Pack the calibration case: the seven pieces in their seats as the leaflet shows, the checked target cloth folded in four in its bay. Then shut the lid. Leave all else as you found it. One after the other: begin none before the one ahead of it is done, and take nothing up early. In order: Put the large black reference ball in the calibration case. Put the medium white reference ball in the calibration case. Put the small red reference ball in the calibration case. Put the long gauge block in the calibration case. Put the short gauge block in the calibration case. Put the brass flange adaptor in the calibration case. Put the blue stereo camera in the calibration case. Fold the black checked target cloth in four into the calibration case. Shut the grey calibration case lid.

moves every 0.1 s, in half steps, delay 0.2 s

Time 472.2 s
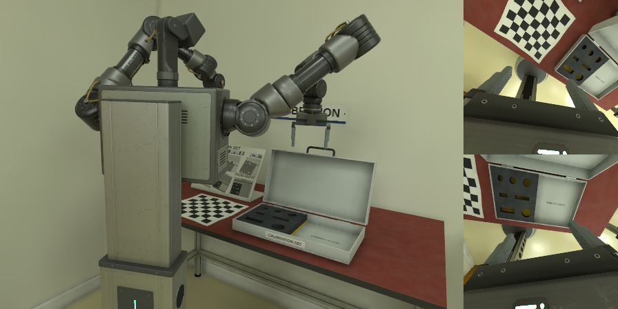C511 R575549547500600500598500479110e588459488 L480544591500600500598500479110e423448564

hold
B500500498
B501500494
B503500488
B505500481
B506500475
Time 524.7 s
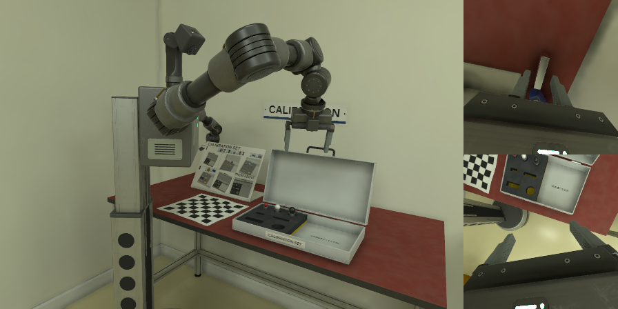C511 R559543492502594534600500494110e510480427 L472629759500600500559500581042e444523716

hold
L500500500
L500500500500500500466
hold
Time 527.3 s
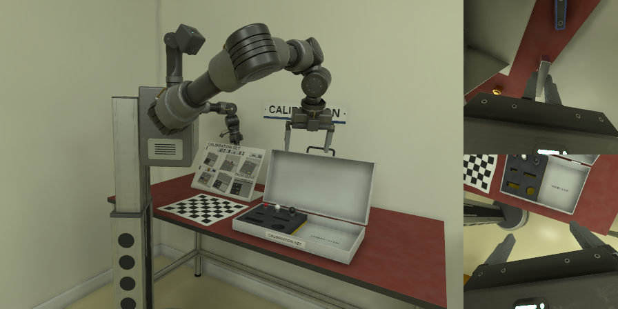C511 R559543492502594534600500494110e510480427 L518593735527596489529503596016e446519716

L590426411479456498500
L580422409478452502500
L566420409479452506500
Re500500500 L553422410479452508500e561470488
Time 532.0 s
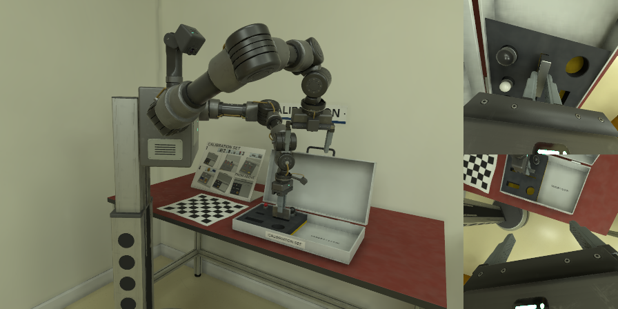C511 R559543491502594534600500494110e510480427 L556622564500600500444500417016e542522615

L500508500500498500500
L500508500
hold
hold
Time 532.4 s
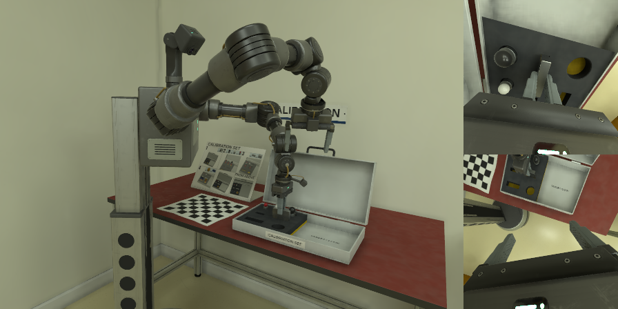C511 R559543492502594534600500494110e510480427 L556623564500600500445500417016e542523615

hold
hold
L500504500
L500514500
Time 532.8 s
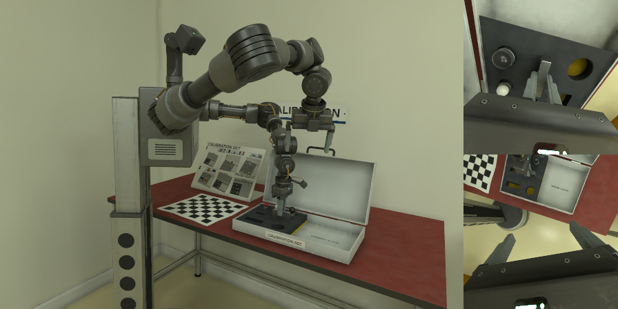C511 R559543491502594534600500494110e510480427 L556625564500600500445500417016e542524615

L500520500
L500522500500500500512
L500514500
hold
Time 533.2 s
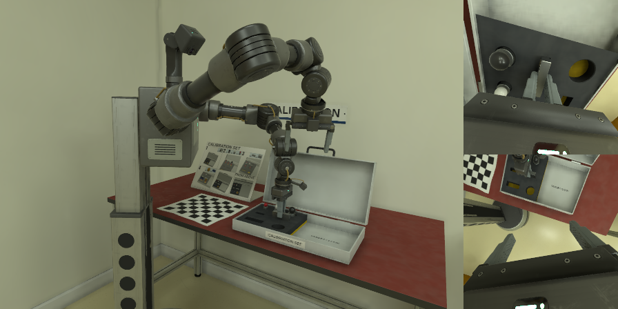C511 R559543492502594534600500494110e510480427 L556627564500600500445500416016e542526614

hold
hold
hold
L502488500
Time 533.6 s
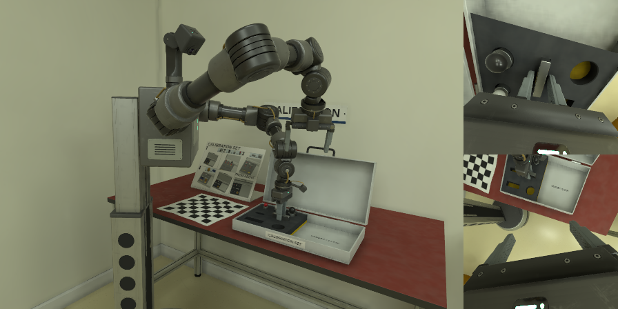C511 R559543491502594534600500494110e510480427 L556629564500600500445500416028e542527614

L504470499
L509440502500498500500
L510416508502496500500e502434512
L510394520504494499500
L509384533504492499538
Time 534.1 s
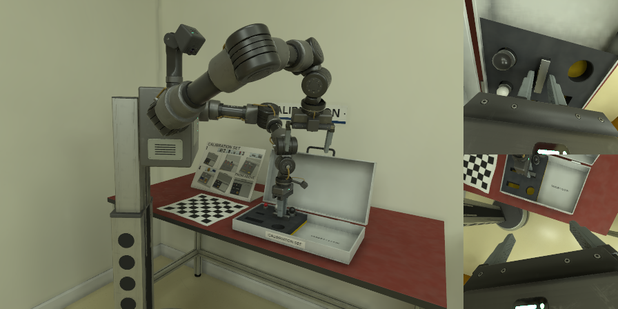C511 R559543491502594534600500494110e510480427 L557623564500600500445500416028e542523615

L509380545504488499500
L511378553506488499500e486406542
L510376559506486499500e475386538
L509374566508486498500e467386541
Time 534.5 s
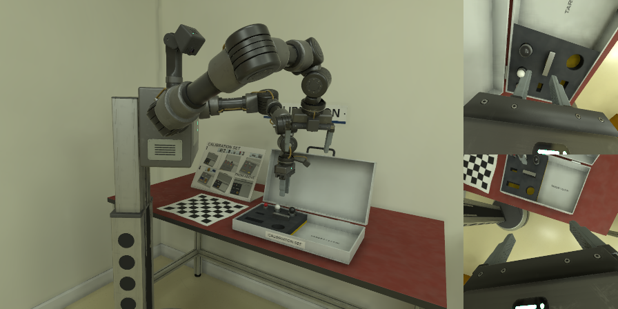C511 R559543491502594534600500494110e510480427 L559598571501600503451503413052e541502624

L507374574508484498500e458386543
L508378580508484498500e452396546
L510384594506482499500e445402552
L513398606506480499500e441412554
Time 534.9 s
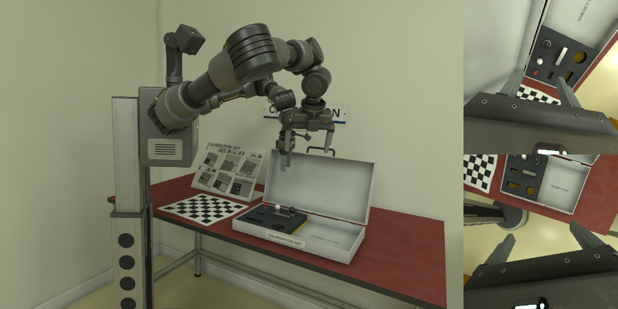C511 R559543491502594534600500494110e510480427 L561576583503600507459507409066e536484630

L516418621505478497500e445434564
L520442631505476495500e453462573
L521476637503476495500e465492580
L522504642503476495500e472512583
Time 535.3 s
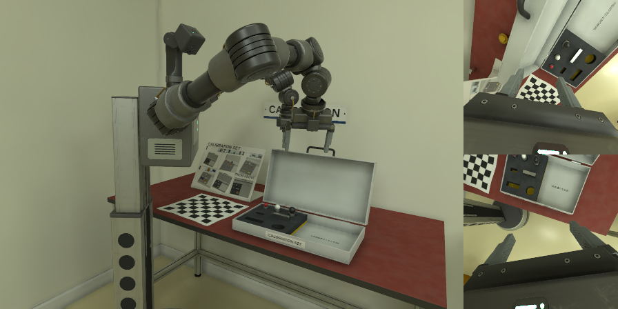C511 R559543491502594534600500494110e510480427 L563555604503599511472512405066e524466642

L522532642503476495500e480528584
L523548636501476494500e483540581
L522558630498476492500e487552580
L522564630498472492500e487560578
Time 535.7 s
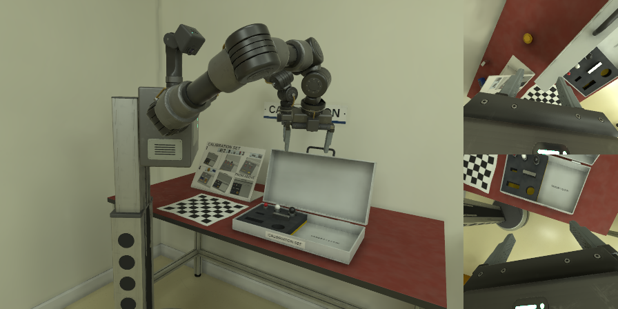C511 R559543491502594534600500494110e510480427 L568554632504599513489514402066e518468659

L520564631498466490500
L520566631498460490500
L519568629497454486500
L517568627497446484500e480574561
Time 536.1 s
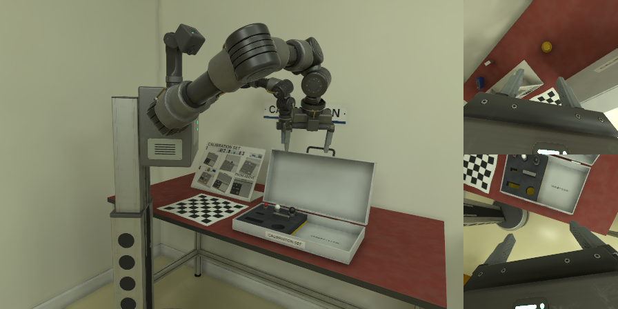C511 R559543491502594534600500494110e510480427 L572566658507599513509512401066e515479675

L514566622495440483500e475578560
L511564616493436483500e476578552
L502568612491436484500e471576549
L489574610489438484500e467578547
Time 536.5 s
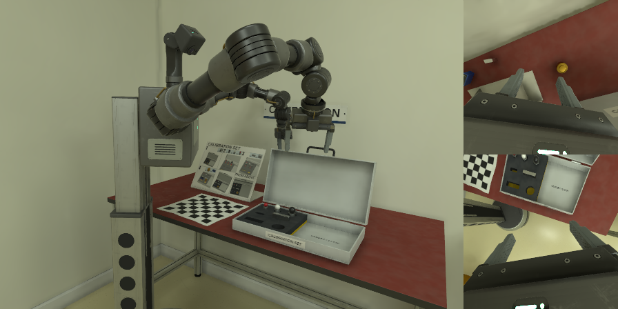C511 R559543491502594534600500494110e510480427 L575580684511599513545507411066e511493687

L466582605490448490500e453574550
L443588595493462493500
L422588579496482499500
L409584563497498505500
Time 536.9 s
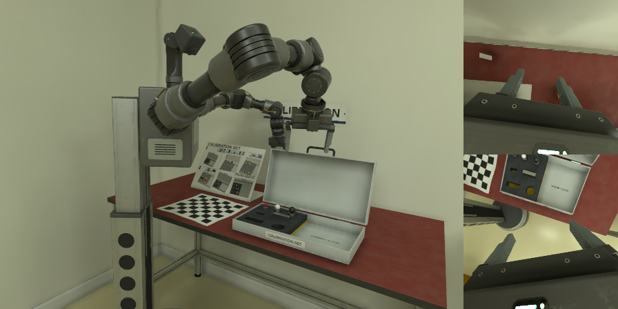C511 R559543491502594534600500494110e510480427 L573595706515598511577496436066e505508697

L404574552497508507500
L409562547498512509500
L415550543500516508500
L424540540499518506500
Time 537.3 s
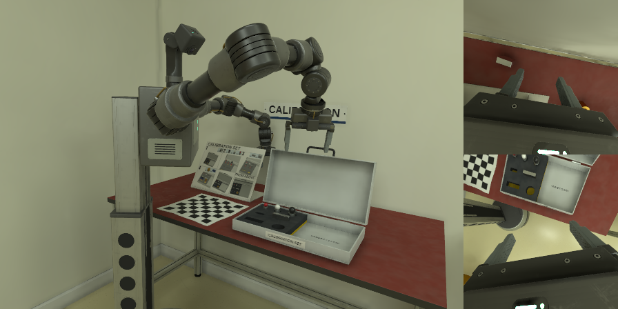C511 R559543492502594534600500494110e510480427 L556612720512599509581496441066e492518705

L443528530499516504500
L463514522499512504500
L484506509500506502500
L495502503
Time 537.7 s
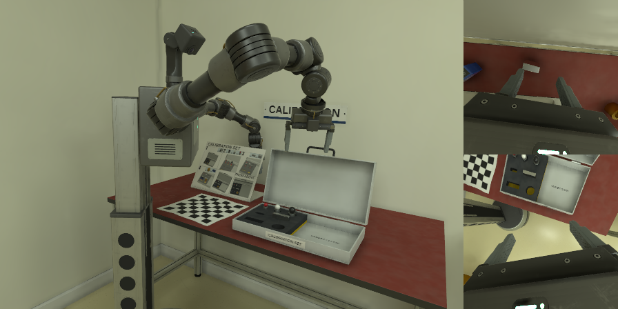C511 R559543492502594534600500494110e510480427 L540620728508599507574499433066e483521709

hold
hold
hold
L495512505
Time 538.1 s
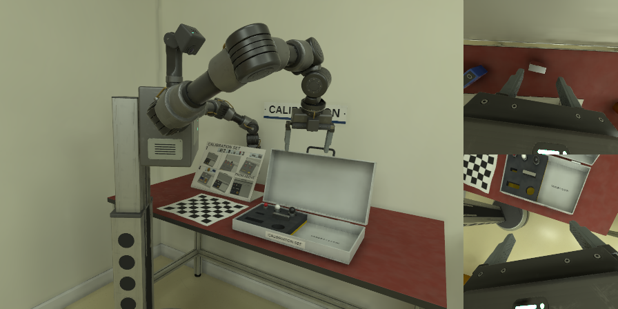C511 R559543491502594534600500494110e510480427 L538621730507599507572500430066e482522710

L492524510500502500500
L494542509
L500550508
L503548504
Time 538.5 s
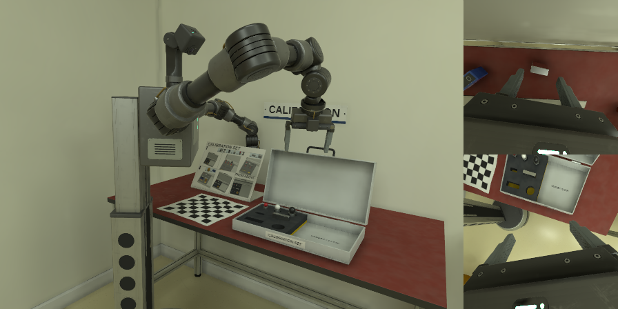C511 R559543492502594534600500494110e510480427 L537625731507599507571500430066e482523710

L503538504
L500520502
L500506500
hold
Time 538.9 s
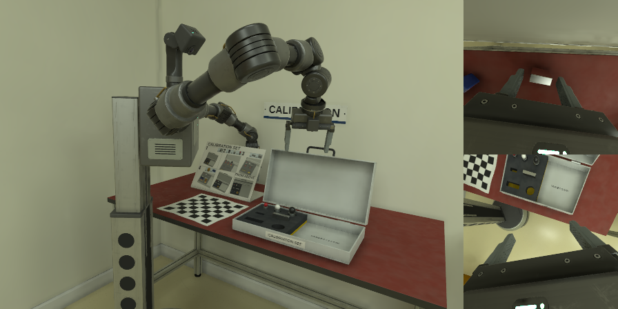C511 R559543492502594534600500494110e510480427 L538634732507599507571500430066e485528708

L500500500500500500463
hold
hold
hold
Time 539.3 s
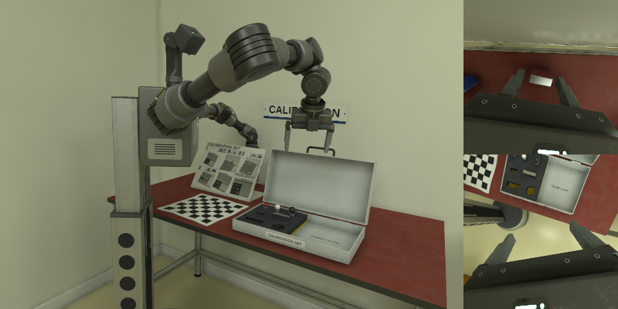C511 R559543492502594534600500494110e510480427 L538634732507599507571500430049e486528708

hold
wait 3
L502486498
L505468493
L515440485498496498500
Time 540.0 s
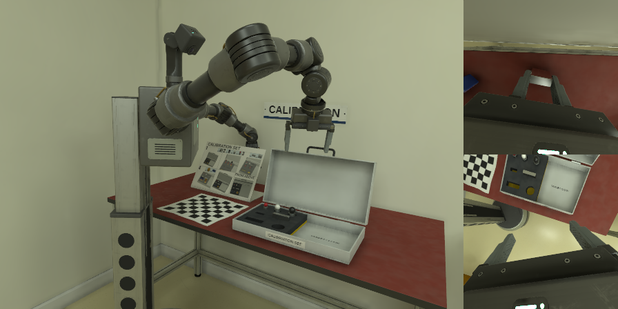C511 R559543492502594534600500494110e510480427 L538634732507599507571500430040e486528708

L526414475497494496500
L540398466495490495500
L553394457491486494500
L567394446486480493500e522458489
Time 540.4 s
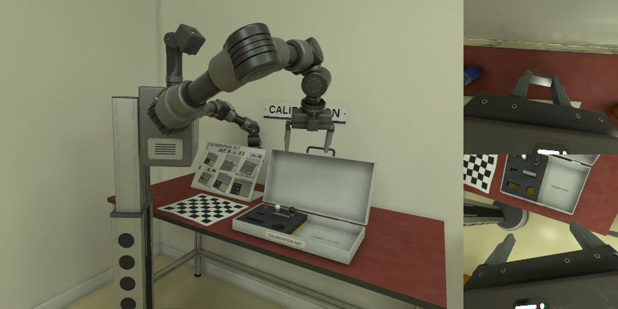C511 R559543492502594534600500494110e510480427 L541621728509599506573498432040e484523709

L577396438484476491500e532458486
L584400428484480491500e541462480
L584402420484488491500e542464477
L578400411488504492500e546458473
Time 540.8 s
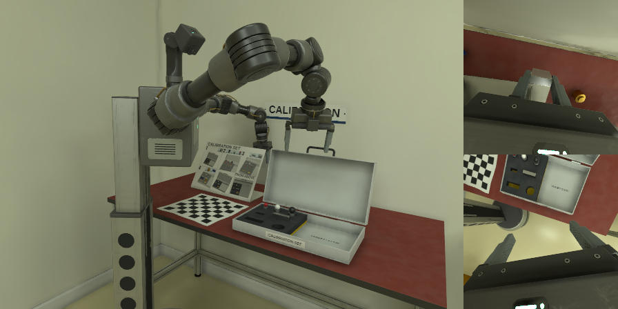C511 R559543492502594534600500494110e510480427 L557598716515599497582486445040e489514707

L565404406495524493500e547452468
L552410400501544496500e540450467
L539414398505558495500e540440464
L526424405507566496500e533434463
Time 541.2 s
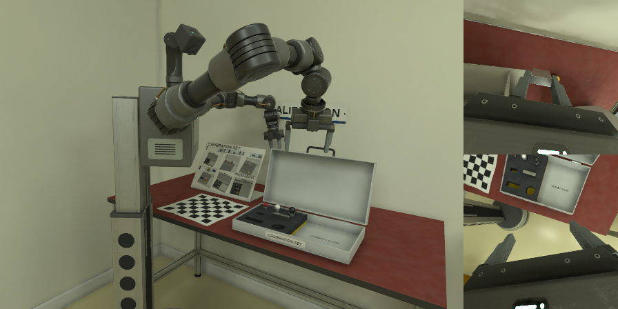C511 R559543492502594534600500494110e510480427 L570581699519598491576480439040e495507703

L517434413510568498500e531434459
L510440416512568498500e527446462
L505442411510568498500e523446461
L501442402510568498500e520438455
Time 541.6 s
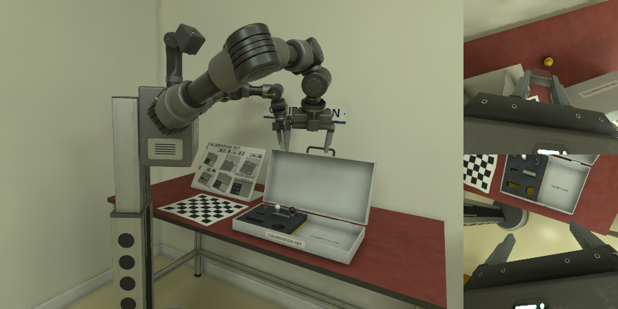C511 R559543492502594534600500494110e510480427 L575565678516598489535484408040e504492693

L495442391508568498500e521436451
L484440379508566500500e520442449
L476442370506564501500e520448447
L469448365504558501500e522458447
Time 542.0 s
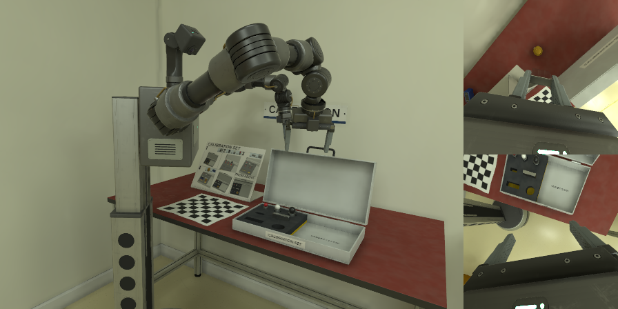C511 R559543492502594534600500494110e510480427 L575555660512599489494489401040e507483686

L464454362502554502500
L459472363502552502500
L453494365502554502500
L448526370502560502500e534494446
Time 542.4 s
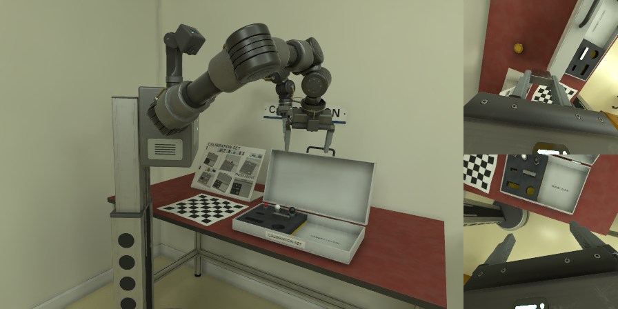C511 R559543492502594534600500494110e510480427 L568545633507599489455493411040e511474676

L445552378502566500500e539506447
L446580390500568500500e546526452
L446598405500568498500e552542453
L450612420500564498500e554554455
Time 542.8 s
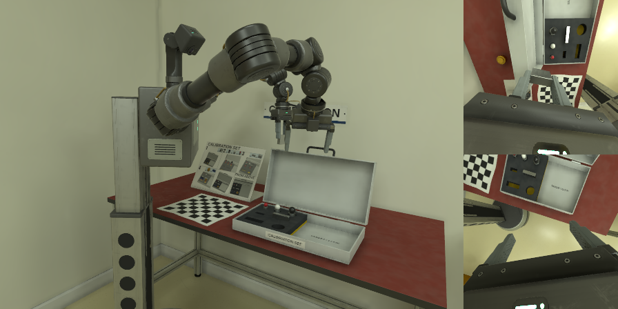C511 R559543491502594534600500494110e510480427 L558552607502599490422495438040e518472664

L451622430498564498500e554564453
L455626440498562498500e551570451
L457624445497560496500e548578446
L460618451499556496500e544578446
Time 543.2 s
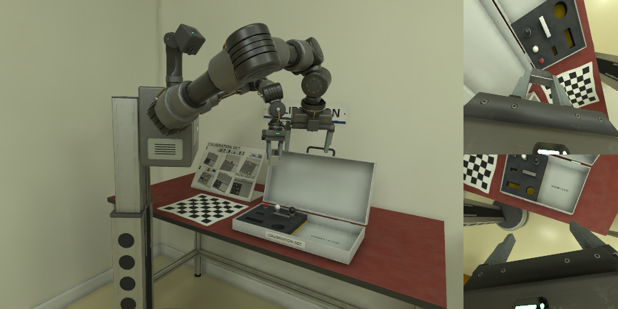C511 R559543492502594534600500494110e510480427 L548575591498599490402496479040e528481654

L463612458499554496500e537578448
L466606464497552496500e529576451
L469598469497548496500e523572453
L475590476498546498500
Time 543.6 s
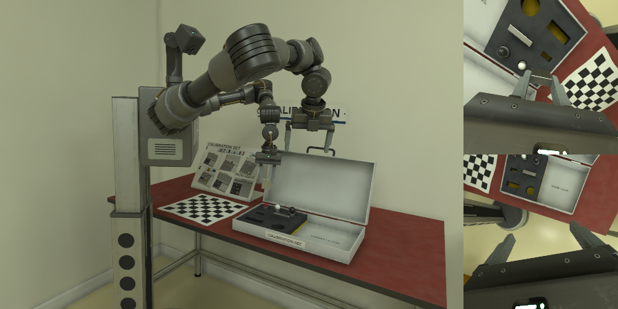C511 R559543491502594534600500494110e510480427 L540598582496599490402498519040e537497643

L481580485500542498500
L487562494500534498500
L492540500500524498500
L496520503
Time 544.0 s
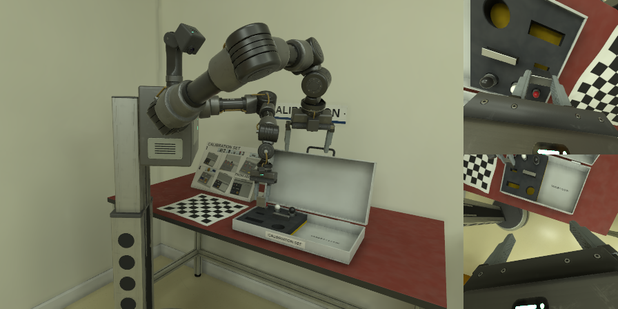C511 R559543491502594534600500494110e510480427 L535616578494599491413500549040e541511635

hold
L500498502500500500500
hold
hold
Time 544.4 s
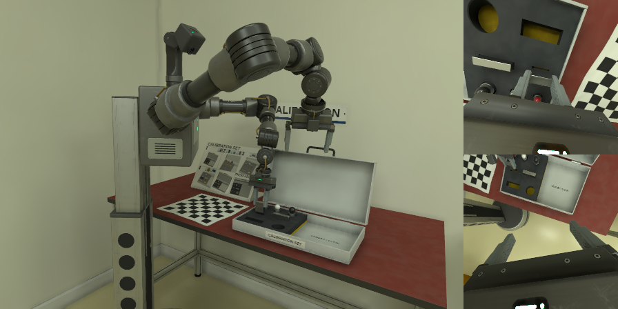C511 R559543492502594534600500494110e510480427 L535620578494599491417500555040e542515634

hold
L500504500
L500510500
L500514498
L500512498
L498512498
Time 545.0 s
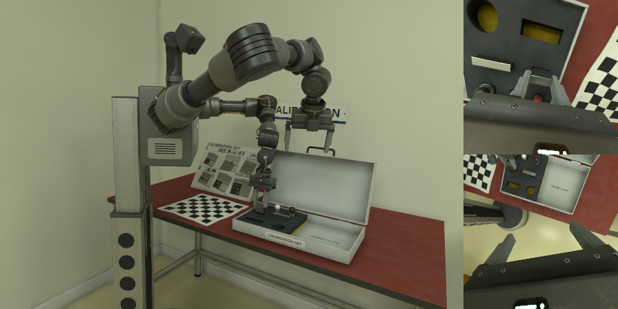C511 R559543492502594534600500494110e510480427 L535621578494599491417500555040e542516634

L498510500
hold
L500500500
hold
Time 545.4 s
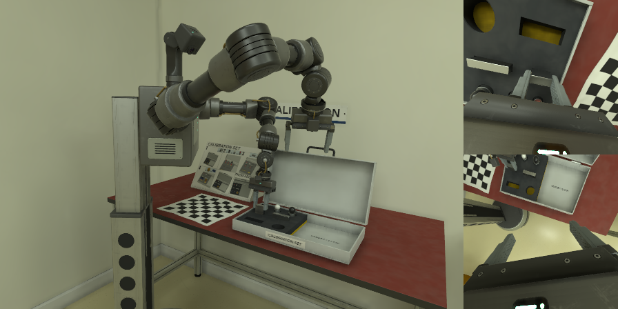C511 R559543491502594534600500494110e510480427 L535624578494599491417500555040e542518633

hold
L500508500
L500516500
L498522500
L500520500500500500513
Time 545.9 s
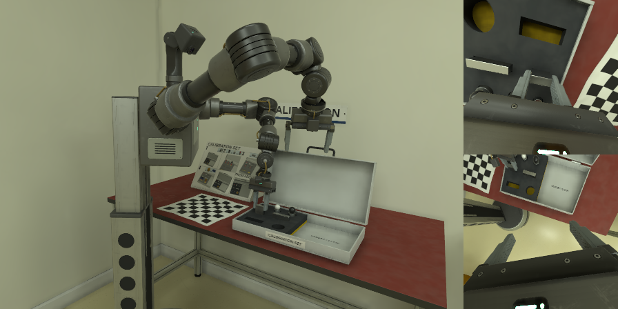C511 R559543491502594534600500494110e510480427 L535625578494599491417500555040e542519633

L500514500
hold
hold
hold
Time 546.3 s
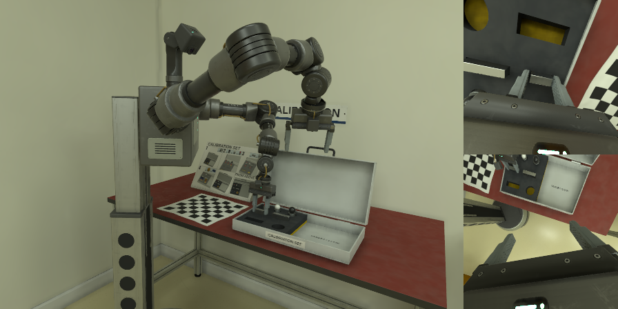C511 R559543492502594534600500494110e510480427 L535629577494599491417500555053e542523633

hold
Re498500500 L502486502e502482500
L502470502
L507442507
L513418512502500500523
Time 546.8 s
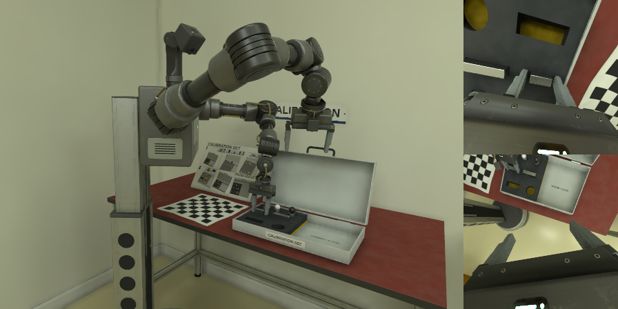C511 R559543492502594534600500494110e510480427 L535628578494599491417500555053e542522633

L521396522504500499500
L524386530506500499500e483398528
L530380537505500497500e475394529
L533378542507500496500e468396533
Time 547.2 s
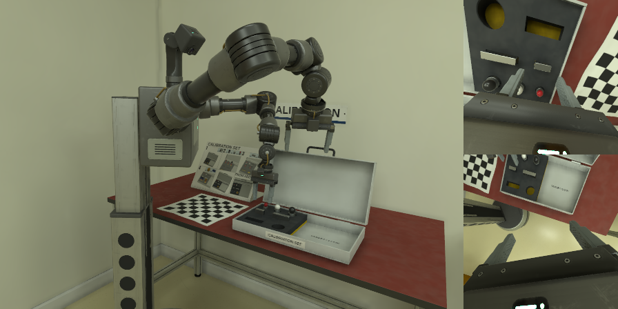C511 R559543491502594534600500494110e510480427 L537613580495600492417500555073e541509636

L536376550508500498500e460398536
L538376556508502498500
L541376563508500498500
L544380569508500498500
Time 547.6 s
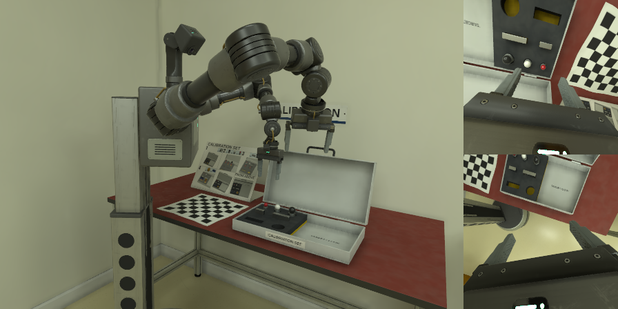C511 R559543491502594534600500494110e510480427 L545585590497600497417499555076e532483645

L548390578508500498500
L552406589508500498500
L555436603e461464538
L555468613502498500500e470486543
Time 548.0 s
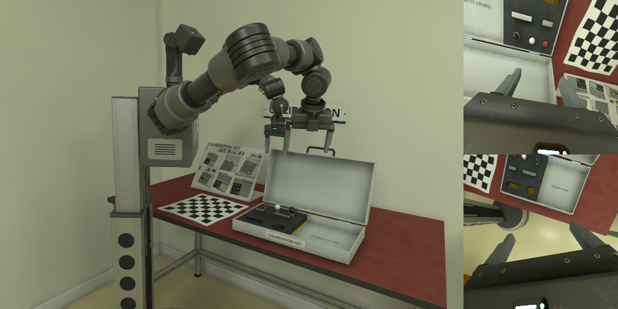C511 R559543492502594534600500494110e510480427 L553564602499600502417498556076e525472651

L554504620500494500500e483512548
L550534619500488500500e495532548
L546568607500478498500e507552547
L540596590500468498500e520578547
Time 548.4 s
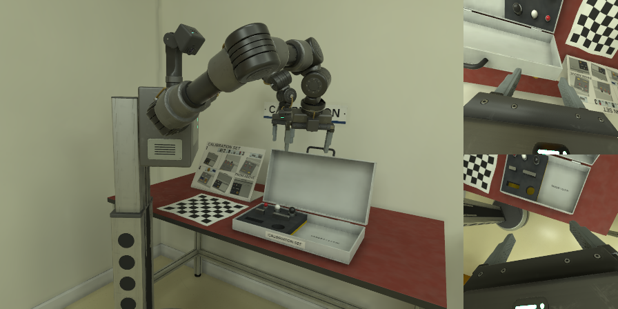C511 R559543491502594534600500494110e510480427 L565557627499600503415497553076e518470662

L535618573500458498500e527600544
L532628559500452498500e527600531
L530636549499448496500e525610526
L529636541499446496500e524612518
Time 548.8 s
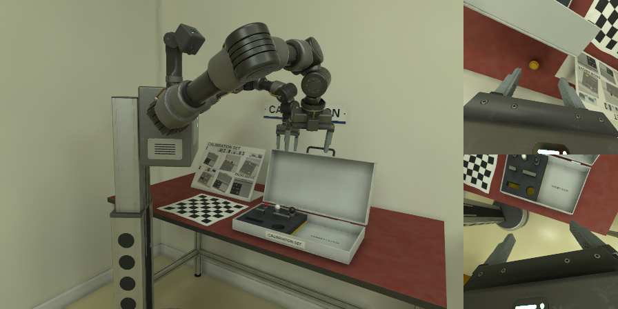C511 R559543492502594534600500494110e510480427 L572573643499600502407498536076e521483669

L523632536499448496500
L523624532500450498500
L520612531500454498500
L519596523500460498500
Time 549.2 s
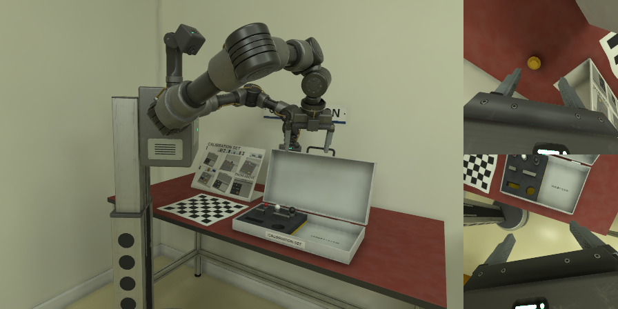C511 R559543492502594534600500494110e510480427 L578599652499600500400499501076e526504672

L515570515500470498500
L509546506500480498500
L505522503500490498500
L500508500
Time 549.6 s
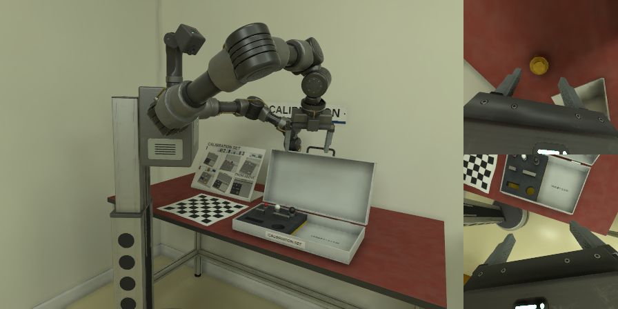C511 R559543492502594534600500494110e510480427 L582618658499600500404499474076e529519670

hold
hold
hold
L500514498
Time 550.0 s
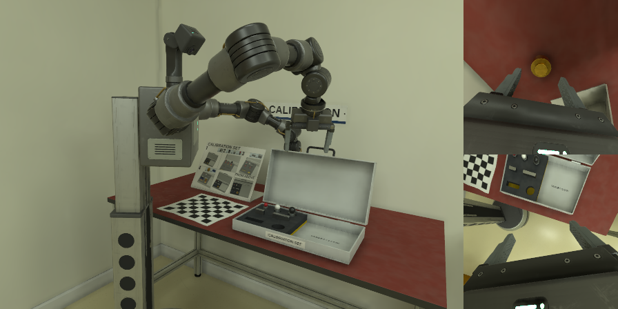C511 R559543492502594534600500494110e510480427 L582621658500600500405500469076e529521670

L500528498
L498546498
L498554498
L500550500
